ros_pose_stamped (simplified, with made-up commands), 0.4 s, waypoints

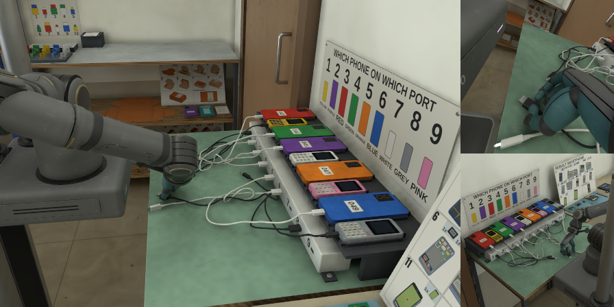R 264 -30 5, -35 13 -93, 39 92 -2, 4, tips 15 28 90, 15 52 92, 6 36 62. Base. Camera 297 -776 502, 14 88 -46, 99 -15 1
pose: {position: {x: 0.2642, y: -0.0302, z: 0.0051}, orientation: {x: -0.195, y: -0.962, z: -0.030, w: 0.190}}
gripper: {position: 0.0038}
thumb: {thumb_x: 0.0149, thumb_y: 0.0278, thumb_z: 0.0900}
index: {index_x: 0.0148, index_y: 0.0522, index_z: 0.0917}
middle: {middle_x: 0.0055, middle_y: 0.0362, middle_z: 0.0620}
base: {forward: 0.0000, left: 0.0000, turn_left: 0.000}

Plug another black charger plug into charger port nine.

pose: {position: {x: 0.2636, y: -0.0319, z: 0.0028}, orientation: {x: -0.195, y: -0.962, z: -0.031, w: 0.189}}
gripper: {position: 0.0060}
thumb: {thumb_x: 0.0142, thumb_y: 0.0261, thumb_z: 0.0909}
index: {index_x: 0.0144, index_y: 0.0523, index_z: 0.0917}
middle: {middle_x: 0.0055, middle_y: 0.0363, middle_z: 0.0616}
base: {forward: 0.0002, left: 0.0000, turn_left: 0.000}
